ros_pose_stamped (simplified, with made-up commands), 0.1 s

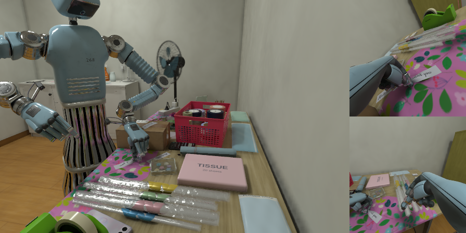R 470 -122 193, -15 59 -79, 97 26 1, 13, tips 17 63 127, 16 115 128, 7 70 82, -9 63 71, -21 60 63. L 442 115 15, -1 -7 -100, -100 -7 1, 0, tips 19 -80 126, 18 -95 125, 7 -66 81, -9 -62 64, -21 -61 56. Camera 1232 -193 454, -81 52 -29, 54 84 -1
right_pose: {position: {x: 0.4696, y: -0.1222, z: 0.1926}, orientation: {x: -0.575, y: -0.752, z: -0.199, w: 0.254}}
right_gripper: {position: 0.0130}
right_thumb: {thumb_x: 0.0167, thumb_y: 0.0627, thumb_z: 0.1273}
right_index: {index_x: 0.0163, index_y: 0.1145, index_z: 0.1276}
right_middle: {middle_x: 0.0066, middle_y: 0.0699, middle_z: 0.0816}
right_ring: {ring_x: -0.0093, ring_y: 0.0631, ring_z: 0.0713}
right_little: {little_x: -0.0206, little_y: 0.0603, little_z: 0.0629}
left_pose: {position: {x: 0.4418, y: 0.1145, z: 0.0146}, orientation: {x: 0.732, y: -0.680, z: 0.023, w: 0.030}}
left_gripper: {position: 0.0000}
left_thumb: {thumb_x: 0.0186, thumb_y: -0.0798, thumb_z: 0.1257}
left_index: {index_x: 0.0183, index_y: -0.0949, index_z: 0.1249}
left_middle: {middle_x: 0.0067, middle_y: -0.0663, middle_z: 0.0809}
left_ring: {ring_x: -0.0093, ring_y: -0.0616, ring_z: 0.0643}
left_little: {little_x: -0.0208, little_y: -0.0609, little_z: 0.0558}

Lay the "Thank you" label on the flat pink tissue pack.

right_pose: {position: {x: 0.4707, y: -0.1222, z: 0.1920}, orientation: {x: -0.575, y: -0.752, z: -0.198, w: 0.255}}
right_gripper: {position: 0.0118}
right_thumb: {thumb_x: 0.0163, thumb_y: 0.0637, thumb_z: 0.1268}
right_index: {index_x: 0.0163, index_y: 0.1143, index_z: 0.1276}
right_middle: {middle_x: 0.0068, middle_y: 0.0690, middle_z: 0.0816}
right_ring: {ring_x: -0.0095, ring_y: 0.0633, ring_z: 0.0713}
right_little: {little_x: -0.0199, little_y: 0.0604, little_z: 0.0627}
left_pose: {position: {x: 0.4428, y: 0.1147, z: 0.0164}, orientation: {x: 0.735, y: -0.677, z: 0.028, w: 0.033}}
left_thumb: {thumb_x: 0.0169, thumb_y: -0.0873, thumb_z: 0.1228}
left_index: {index_x: 0.0183, index_y: -0.0899, index_z: 0.1249}
left_middle: {middle_x: 0.0077, middle_y: -0.0659, middle_z: 0.0770}
left_ring: {ring_x: -0.0094, ring_y: -0.0618, ring_z: 0.0611}
left_little: {little_x: -0.0208, little_y: -0.0609, little_z: 0.0528}
